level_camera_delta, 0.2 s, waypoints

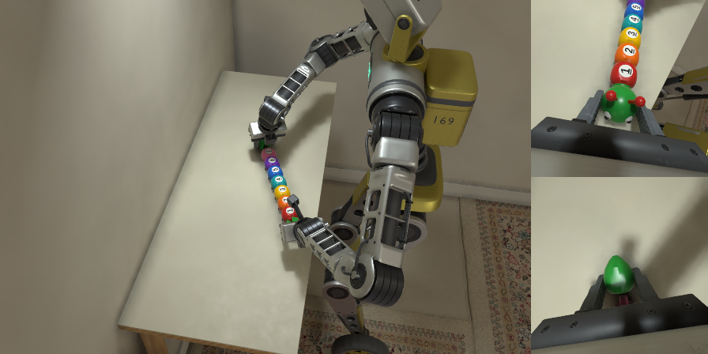R -3 1138 1228, -10 93 36, 96 0 27, 47. L 83 1135 874, -16 74 65, 97 0 23, 55. Base. Camera 1898, 0 73 69, 100 0 0

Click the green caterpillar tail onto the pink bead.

R501500494501500500487 L500500500500500500487 B500500500
